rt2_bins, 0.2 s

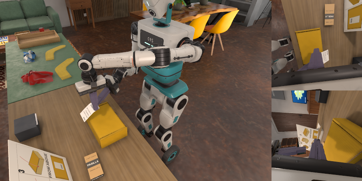R 546 19 162, 89 34 -30, -32 2 -95, 0. L 587 99 212, 0 0 -100, 100 -7 0, 0. Base. Camera 805 728 818, -47 -63 -62, -80 60 0

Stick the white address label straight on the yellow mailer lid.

0 103 145 125 130 129 129 255 128 128 128 128 128 128 255 128 128 128
